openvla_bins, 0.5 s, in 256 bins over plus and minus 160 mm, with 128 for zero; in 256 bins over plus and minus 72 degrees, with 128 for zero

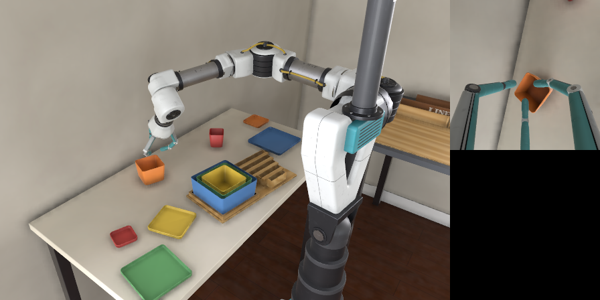R -254 -10 1356, -30 42 85, 42 86 -28, 41, tips 0 -27 200, 23 14 199, -23 14 199. Base. Camera 844, 1 -85 -53

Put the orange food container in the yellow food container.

117 140 140 127 129 129 60 128 128 128 128 128 128 128 128 128 128 128 128
